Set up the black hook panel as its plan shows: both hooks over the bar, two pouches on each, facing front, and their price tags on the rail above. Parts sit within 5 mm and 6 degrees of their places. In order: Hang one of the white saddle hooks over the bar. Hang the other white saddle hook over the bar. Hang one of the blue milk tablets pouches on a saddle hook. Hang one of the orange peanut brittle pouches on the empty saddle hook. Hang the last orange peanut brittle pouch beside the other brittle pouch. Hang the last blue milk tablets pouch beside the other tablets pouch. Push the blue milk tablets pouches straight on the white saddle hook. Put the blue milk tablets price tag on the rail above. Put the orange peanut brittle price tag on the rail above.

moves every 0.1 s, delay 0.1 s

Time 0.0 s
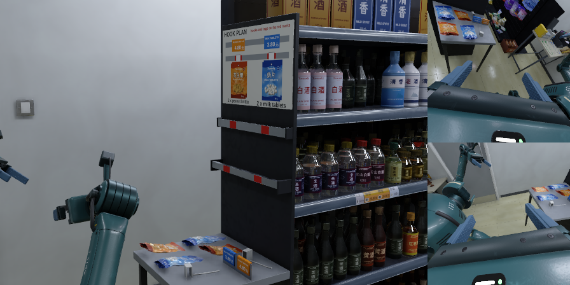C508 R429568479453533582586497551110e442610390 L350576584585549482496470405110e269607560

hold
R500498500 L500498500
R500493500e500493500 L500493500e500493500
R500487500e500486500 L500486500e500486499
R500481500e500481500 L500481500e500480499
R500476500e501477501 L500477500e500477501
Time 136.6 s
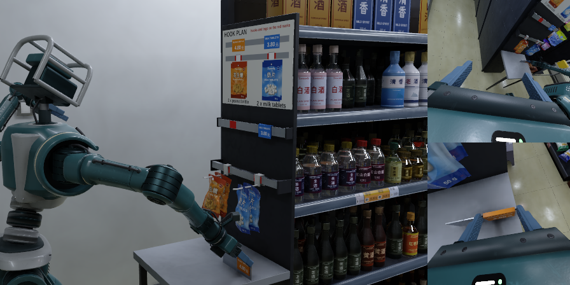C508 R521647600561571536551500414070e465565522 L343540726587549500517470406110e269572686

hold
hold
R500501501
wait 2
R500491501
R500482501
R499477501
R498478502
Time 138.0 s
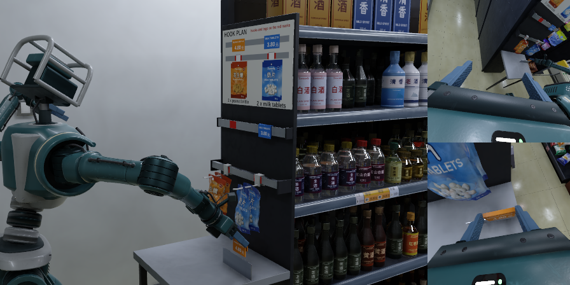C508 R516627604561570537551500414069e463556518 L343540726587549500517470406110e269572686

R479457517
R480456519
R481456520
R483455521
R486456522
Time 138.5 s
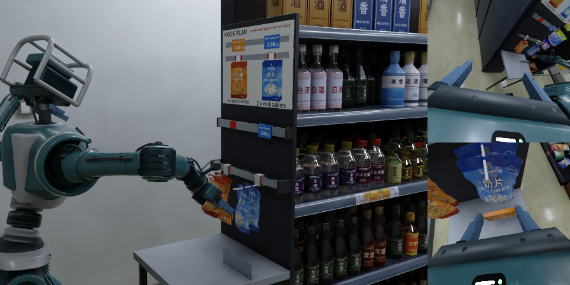C508 R505603614561570536551500414069e464547521 L343540726587549500517470406110e269572686

R490461522
R494467520
R497476515
R499482512
R500479515
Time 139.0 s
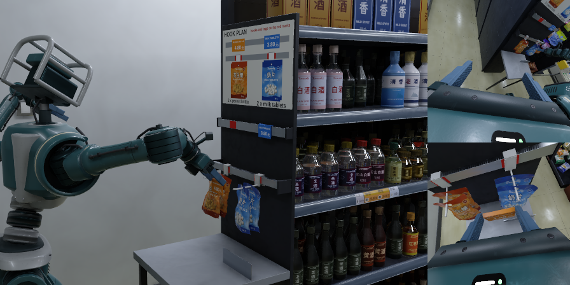C508 R501585624561571536551500414069e466539529 L343540726587549500517470406110e269572686

R501472521
R503466527e502478527
R506462532
R508461534
R508461534
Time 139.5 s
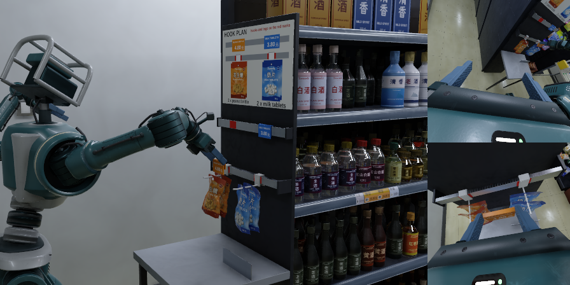C508 R503567638561571536551500414069e467529545 L343540726587549500517470406110e269571686

R509462535
R510463535500500499500
R510463536
R510463536e489485542
R509465535
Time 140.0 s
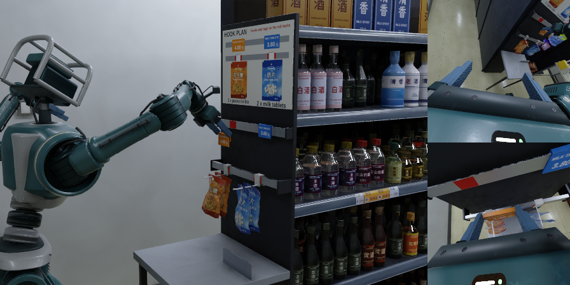C508 R508546658561571535551499414069e464521567 L343540726587549500517470406110e269572686

R508468532
R508476525
R507484517
R508492512
R509497509
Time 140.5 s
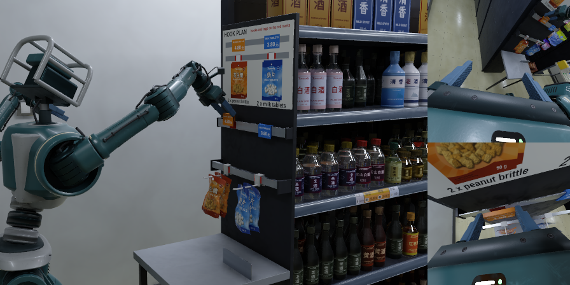C508 R512533672562570535551499414069e458519584 L343540726587549500517470406110e269572686

R507499505
hold
hold
hold
R500500500
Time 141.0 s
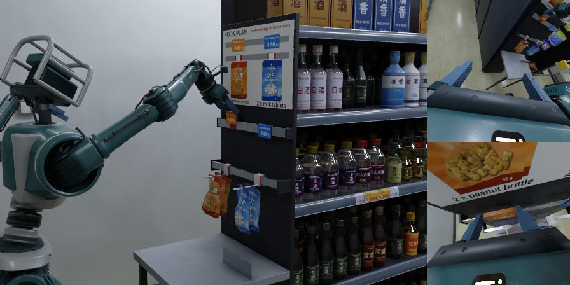C508 R514532674562570536550499414069e458519587 L343540726587549500517470406110e269572686

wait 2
R501501503499500500500
R503502505499500499500
R504503504
R504504502
R502506501
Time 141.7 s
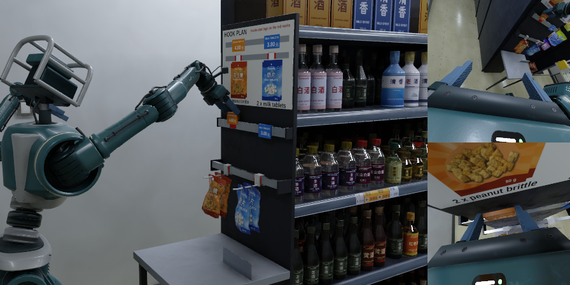C508 R516534675562570535550498414069e458520589 L343540726587549500517470406110e269572686

R501507501
R501509500
R500510500
R500509500
R500508499
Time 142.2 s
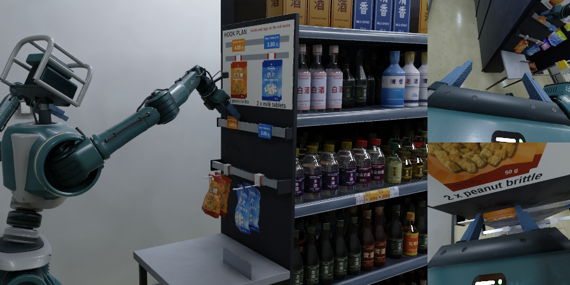C508 R516538675562570535551498414069e459522587 L343540726587549500517470406110e269572686

R500506499
R500505500
R500503500
hold
hold
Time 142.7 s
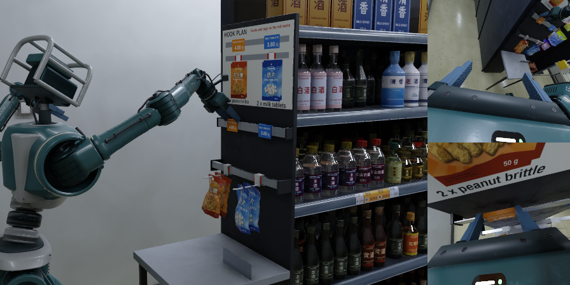C508 R516540675563570535551498414069e460522586 L343540726587549500517470406110e269572686

hold
R500501500500500500511
hold
hold
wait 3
R495495497e498492497
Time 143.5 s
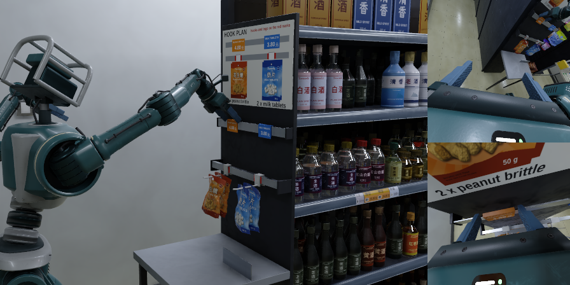C508 R516540675563570535551498414080e460523586 L343540726587549500517470406110e269572686

R487489493
R477488487
R469492482
R465494479
R462495477
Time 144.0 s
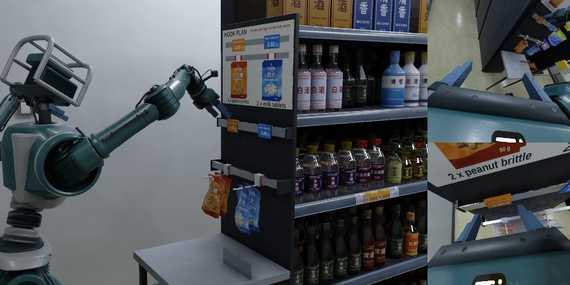C508 R502536667563569536551498414080e460516575 L343540726587549500517470406110e269572686

R464496478e496488476
R468497481e495489481
R476498486e497493487
R484499491e498495493
R492500496
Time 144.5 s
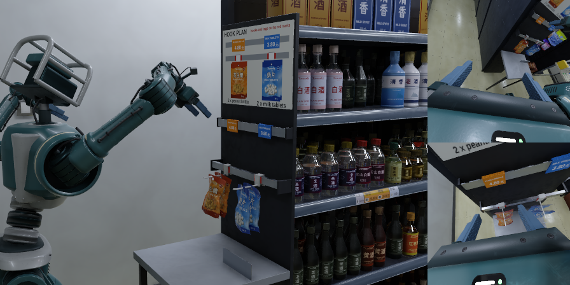C508 R487534658563569535550498414080e458512565 L343540726587549500517470406110e269571686

hold
hold
hold
hold
hold
